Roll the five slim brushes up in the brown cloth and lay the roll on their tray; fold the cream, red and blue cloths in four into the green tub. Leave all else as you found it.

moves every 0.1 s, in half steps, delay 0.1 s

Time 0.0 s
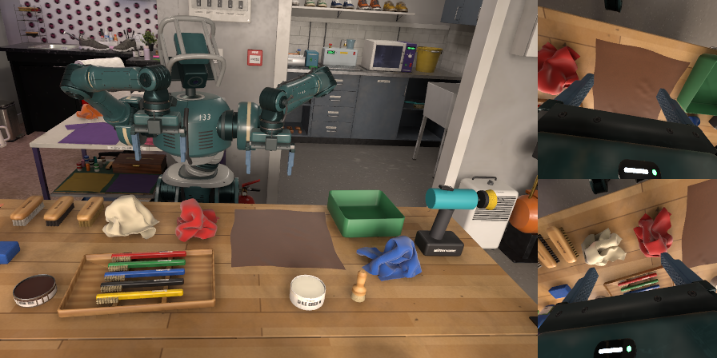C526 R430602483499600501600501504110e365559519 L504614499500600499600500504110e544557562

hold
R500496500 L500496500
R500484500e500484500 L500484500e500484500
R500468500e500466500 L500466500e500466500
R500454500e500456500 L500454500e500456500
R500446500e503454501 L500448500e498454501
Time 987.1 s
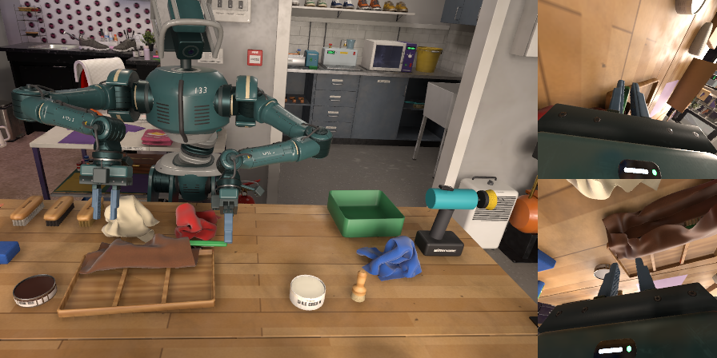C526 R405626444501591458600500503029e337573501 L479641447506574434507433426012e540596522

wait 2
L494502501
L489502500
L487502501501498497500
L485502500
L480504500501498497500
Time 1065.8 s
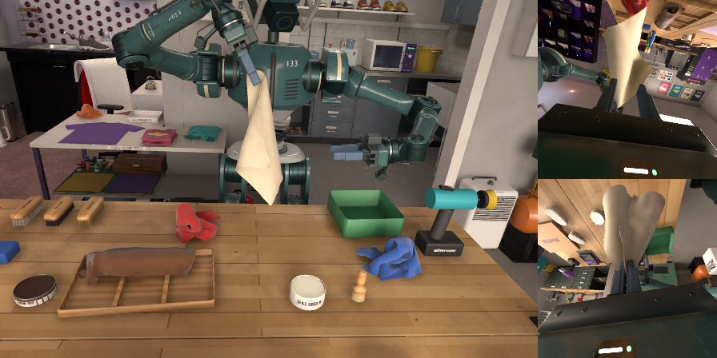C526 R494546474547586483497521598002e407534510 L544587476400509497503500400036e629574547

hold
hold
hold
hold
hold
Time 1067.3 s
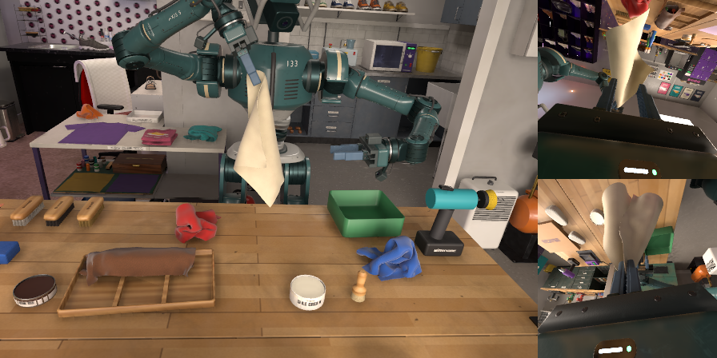C526 R494546474547586483497521598002e407534510 L544587476400509497503500400036e629574547

hold
hold
hold
hold
hold
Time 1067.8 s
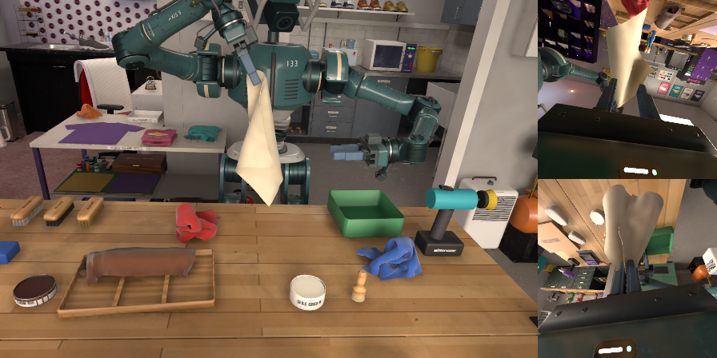C526 R494546474547586483497521598002e407534510 L544587476400509497503500400036e629574547

hold
hold
hold
hold
hold
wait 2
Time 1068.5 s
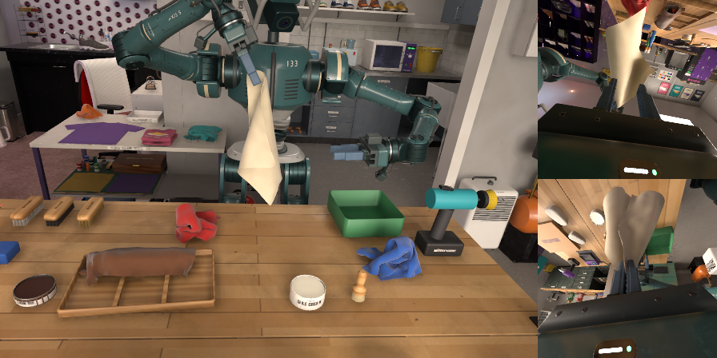C526 R494546474547586483497521598002e407534510 L544587476400509497503500400036e629574547

hold
hold
hold
hold
hold
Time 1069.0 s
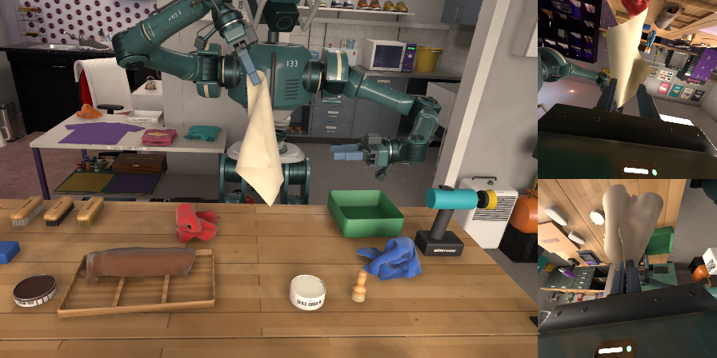C526 R494546474547586483497521598002e407534510 L544587476400509497503500400036e629574547

hold
hold
hold
L484500488501500502500
L465500474499500503503e476530471
L451500463499500503500e465542461
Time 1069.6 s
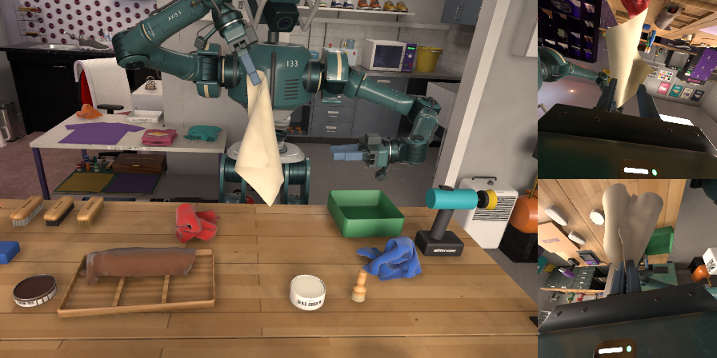C526 R494546475547586483497521598002e407534510 L543587475400508497503500400036e628574545

L444502457502500504500e456546454
L440500452500500504500e449546453
L439500455500498504500e445544454
L443500460e444542461
L448500466499498503500e446538467
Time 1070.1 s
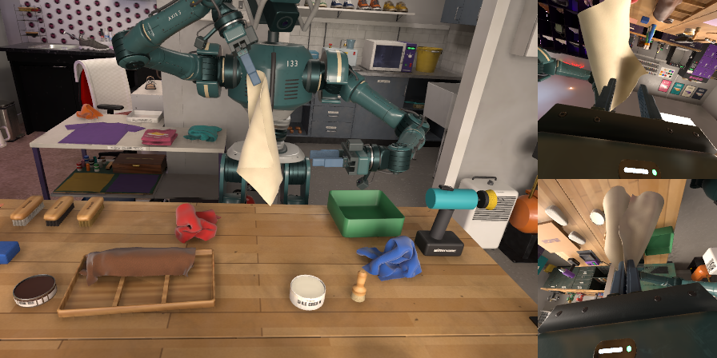C526 R494546474547586483497521598002e407534510 L527587464400505497503500400039e615586533

L456500475500500504500e454530474
L461500480500500504500e463520479
L464500483
L468500486499498503500
L474500490
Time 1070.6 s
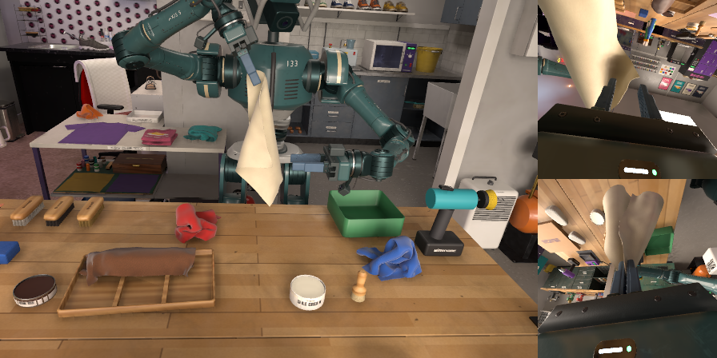C526 R494546474547586483497521598002e407534510 L515587457400502497503500400039e603593526

L480502494501500502500
L489500496501500502500
hold
hold
hold
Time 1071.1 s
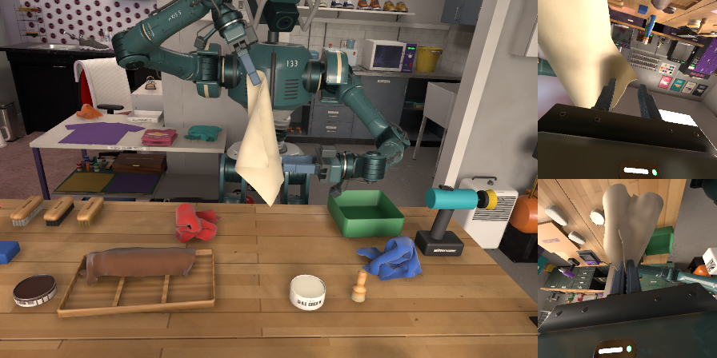C526 R494546474547586483497521598002e407534510 L511587455400500496504500400039e600594524

L490500493
L478498485
L471496484
L469496485500500500497
L468498492
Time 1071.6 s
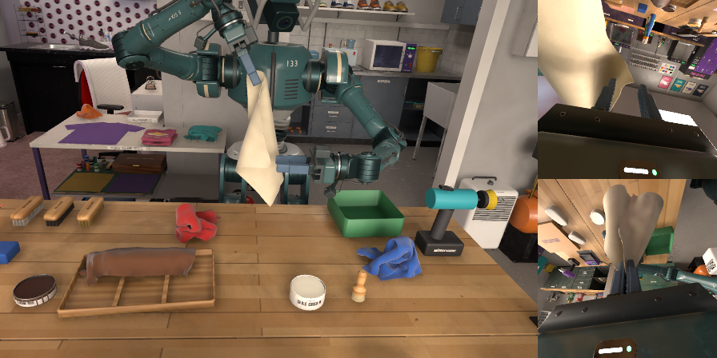C526 R494546474547586483497521598002e407534510 L506587452400500497503500400039e596594521

L466500497500502500500
L465500500500504500500
L468500501
L470500502500502500500e487494490
L477500503500502500497
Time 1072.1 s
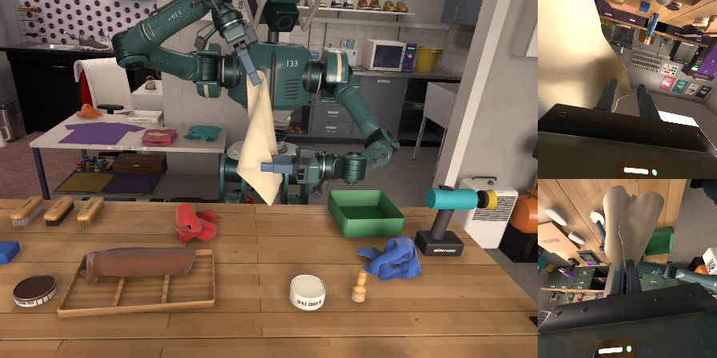C526 R494546474547586483497521598002e407534510 L497587452400500499501500400036e590594517

L487500501500502500500
hold
hold
hold
hold
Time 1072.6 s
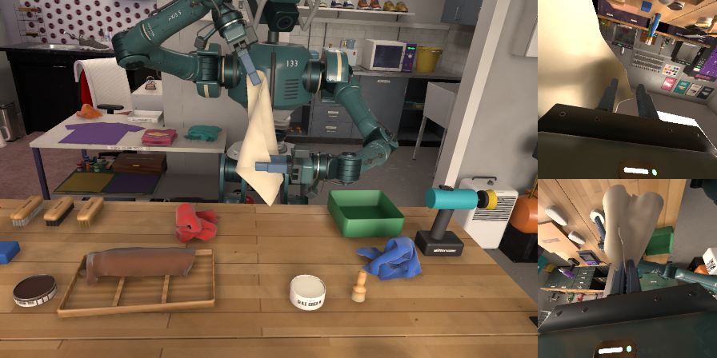C526 R494546474547586483497521598002e407534510 L495587452400500500500500400033e588593516

hold
hold
L500500500500500500467
hold
hold
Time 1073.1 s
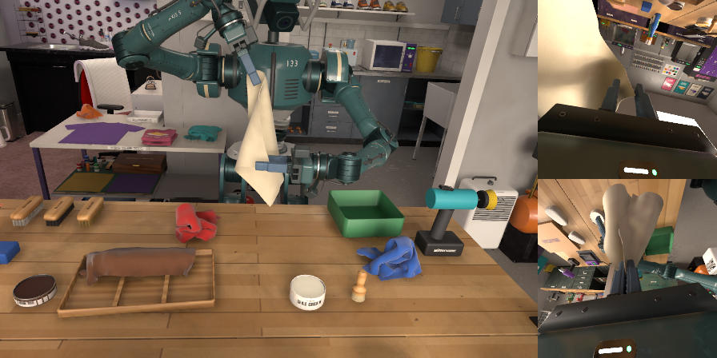C526 R494546474547586483497521598002e407534510 L495587452400500500500500400022e588593516

hold
hold
hold
hold
hold
